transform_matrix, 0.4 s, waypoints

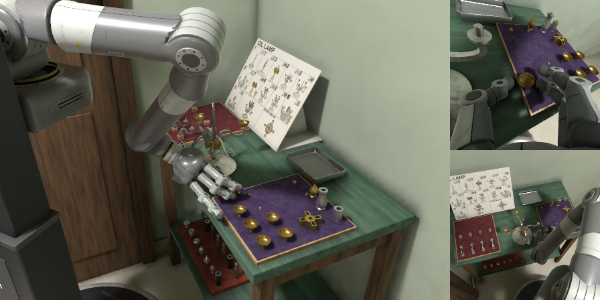R 322 -365 28, 25 -79 -56, -87 -43 23, 44, tips 0 -34 175, 30 32 178, 0 33 178, -30 124 157. Base. Camera -516 -772 712, 77 38 -51, 44 -90 -1
matrix: 0.423 -0.872 0.248 0.322 -0.429 -0.434 -0.792 -0.365 0.798 0.228 -0.557 0.028; gripper: 0.044; thumb: 0.000 -0.034 0.175; index: 0.030 0.032 0.178; middle: 0.000 0.033 0.178; ring: -0.030 0.124 0.157
base: 0.000 0.000 0.000

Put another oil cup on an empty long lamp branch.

matrix: 0.424 -0.871 0.247 0.322 -0.429 -0.433 -0.792 -0.368 0.798 0.230 -0.558 0.029; gripper: 0.045; thumb: 0.000 -0.035 0.176; middle: 0.000 0.032 0.178; ring: -0.030 0.124 0.158
